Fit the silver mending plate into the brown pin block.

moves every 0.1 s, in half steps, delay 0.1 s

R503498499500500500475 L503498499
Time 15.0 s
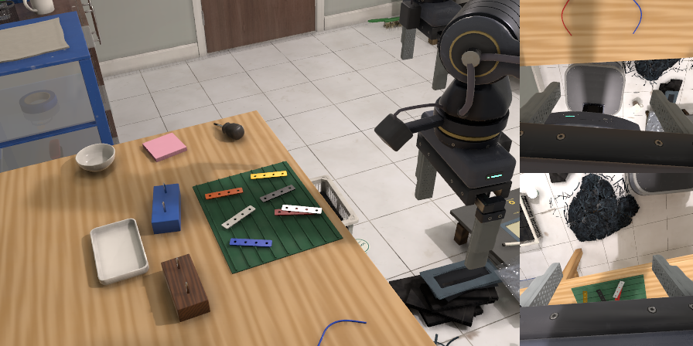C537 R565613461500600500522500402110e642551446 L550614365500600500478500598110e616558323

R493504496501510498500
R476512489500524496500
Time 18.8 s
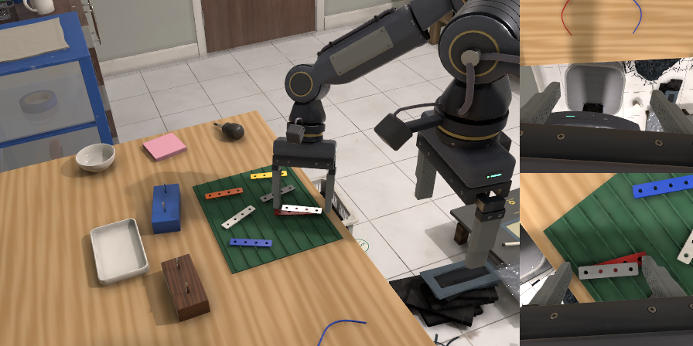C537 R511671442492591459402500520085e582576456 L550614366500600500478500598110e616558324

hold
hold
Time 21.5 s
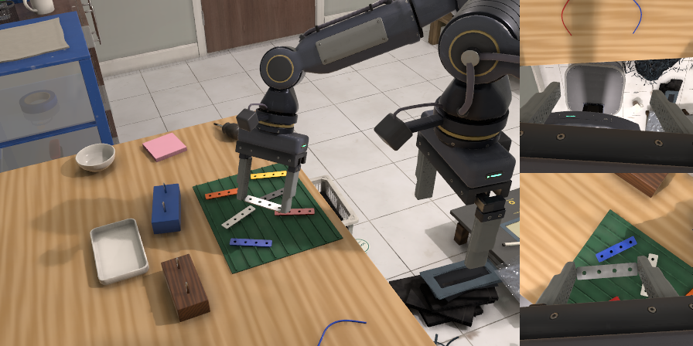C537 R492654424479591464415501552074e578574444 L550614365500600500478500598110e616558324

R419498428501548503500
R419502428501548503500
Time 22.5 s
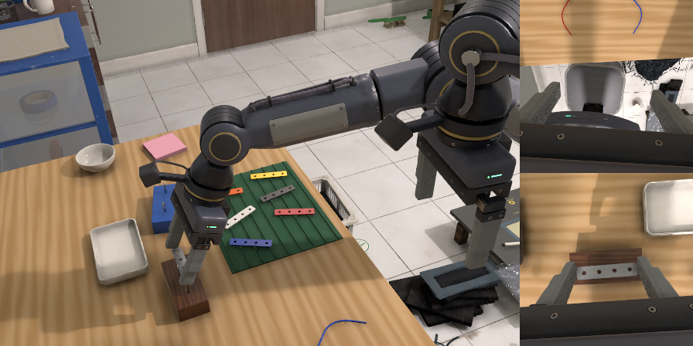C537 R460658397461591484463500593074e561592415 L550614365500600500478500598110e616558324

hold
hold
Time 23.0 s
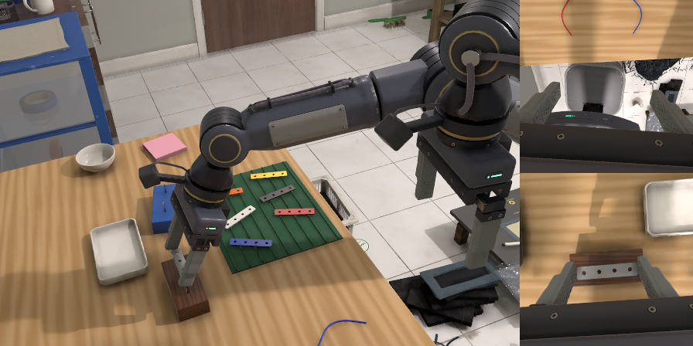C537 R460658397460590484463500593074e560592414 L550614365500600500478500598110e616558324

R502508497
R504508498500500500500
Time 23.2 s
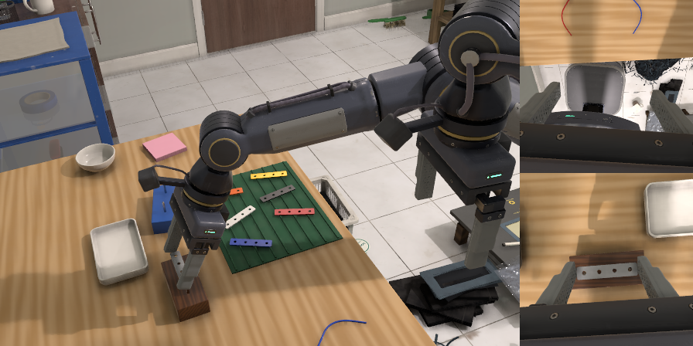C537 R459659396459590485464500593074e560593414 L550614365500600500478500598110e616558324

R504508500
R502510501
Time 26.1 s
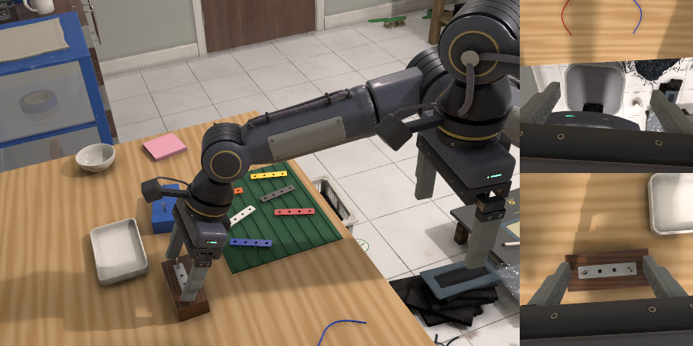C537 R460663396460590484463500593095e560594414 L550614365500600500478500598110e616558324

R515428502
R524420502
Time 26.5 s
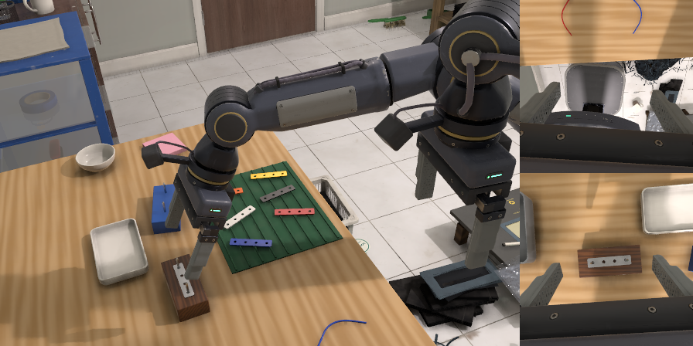C537 R463648397460590484464500593110e564587414 L550614365500600500478500598110e616558324

R533458503
R521478500
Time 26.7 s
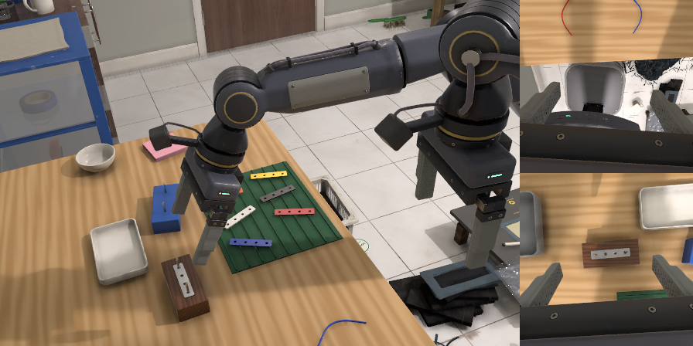C537 R467642398460590484464500593110e567581415 L550614365500600500478500598110e616558324

hold
hold
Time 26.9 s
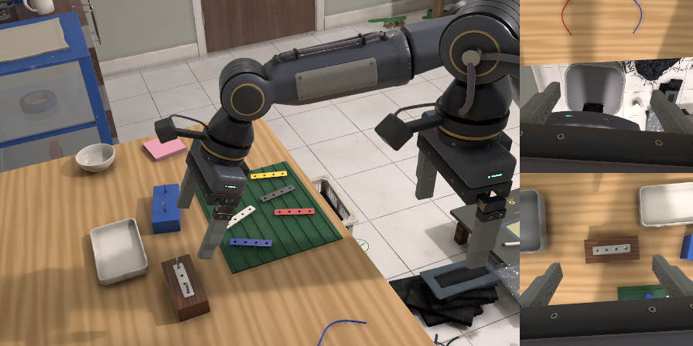C537 R468640398460590484463500593110e569579416 L550614365500600500478500598110e616558324

hold
hold
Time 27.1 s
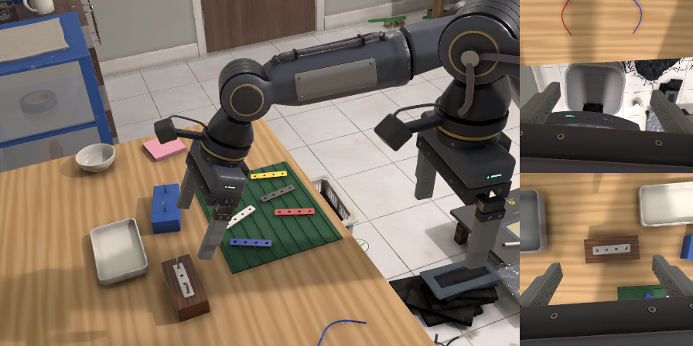C537 R468641398460590484463500593110e569579416 L550614365500600500478500598110e616558324

hold
hold
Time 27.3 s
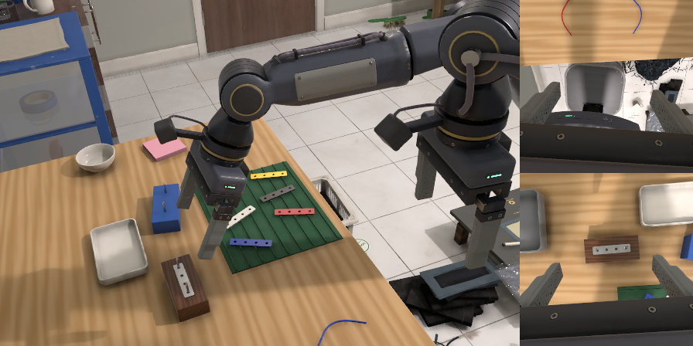C537 R468641398460590484463500593110e569579416 L550614365500600500478500598110e616558324

hold
hold
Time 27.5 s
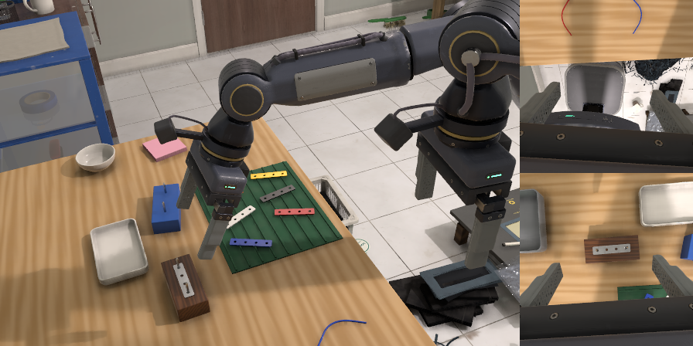C537 R468641398460590484463500593110e569579416 L550614365500600500478500598110e616558324

hold
hold
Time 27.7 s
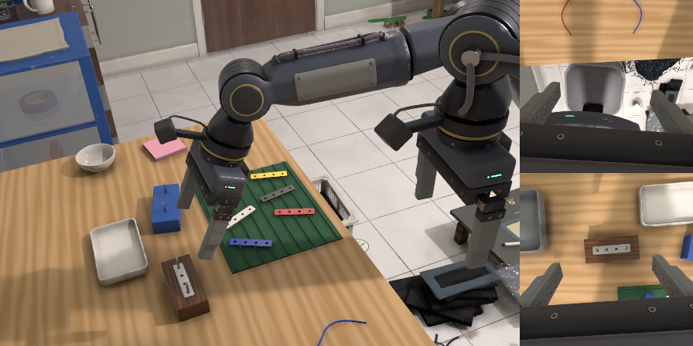C537 R468641398460590484463500593110e569579416 L550614365500600500478500598110e616558324

done
